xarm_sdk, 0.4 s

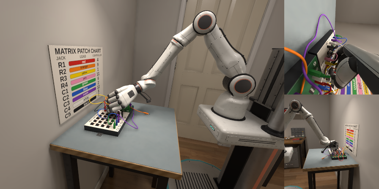R 746 -12 55, 82 -13 -55, 16 99 0, 4, tips 24 48 154, 25 86 157, 9 61 105, -14 58 93, -31 56 84. Base. Camera 557 677 413, 0 -94 -34, -100 -3 9
arm.set_servo_cartesian([746.1, -12.1, 55.1, 179.9, 56.4, 170.8])
arm.set_gripper_position(26)
arm.move_thumb(24.4, 48.1, 154.2)
arm.move_index(25.0, 86.3, 156.6)
arm.move_middle(9.2, 60.9, 104.7)
arm.move_ring(-13.7, 57.8, 92.8)
arm.move_little(-30.6, 55.9, 83.6)
base.move(0.0, 0.0, 0.0)

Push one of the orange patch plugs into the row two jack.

arm.set_servo_cartesian([746.2, -12.5, 65.2, 179.6, 57.3, 170.7])
arm.set_gripper_position(36)
arm.move_thumb(24.2, 46.8, 155.5)
arm.move_index(24.9, 86.0, 156.8)
arm.move_middle(8.5, 62.2, 106.0)
arm.move_ring(-13.7, 57.6, 93.7)
arm.move_little(-30.2, 55.0, 84.6)
base.move(-0.1, 0.0, 0.0)
